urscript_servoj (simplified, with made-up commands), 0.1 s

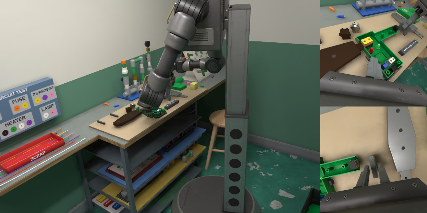R joints -12 3 15 101 -20 -78 31, 360 -358 60, 18 -8 -98, -40 -92 0, 25. L joints 26 14 -79 74 -11 -14 30, 408 -84 64, 28 -73 -62, -93 -36 0, 0. Torso joints 945. Base. Camera -134 1411 797, 27 -87 -41, -96 -26 -8
right: servoj([-0.2073, 0.0566, 0.2620, 1.7657, -0.3538, -1.3674, 0.5328])
right: rq_move(198)
left: servoj([0.4491, 0.2362, -1.3819, 1.2994, -0.1873, -0.2531, 0.5254])
left: rq_move(255)
set_torso([0.945])
set_base([0.000, 0.000, 0.0000])

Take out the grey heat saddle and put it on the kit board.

right: servoj([-0.2012, 0.0486, 0.2753, 1.7754, -0.3634, -1.3832, 0.5271])
left: servoj([0.4498, 0.2271, -1.3857, 1.2735, -0.1967, -0.2573, 0.5282])
set_base([0.000, 0.000, -0.0001])
